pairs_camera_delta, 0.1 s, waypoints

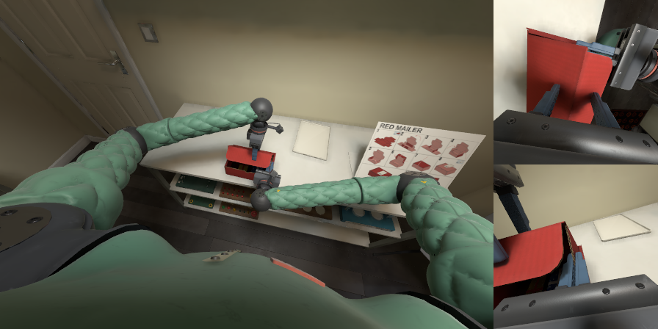R 115 0 787, 27 -66 70, 96 24 -14, 2. L 43 -53 752, -4 70 71, -26 68 -68, 59. Base. Head 12 54. Camera 760, 0 -58 -82

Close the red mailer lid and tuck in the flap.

R: position x=+0 y=-1 z=-1 rotation rx=+0.0 ry=-0.1 rz=+0.2 grip=+18 | L: position x=-1 y=+7 z=+5 rotation rx=+5.4 ry=+1.2 rz=-0.7 grip=-1 | base forward=+0 left=+0 turn_left=+0.0 | head pan=+0.6 tilt=-1.0
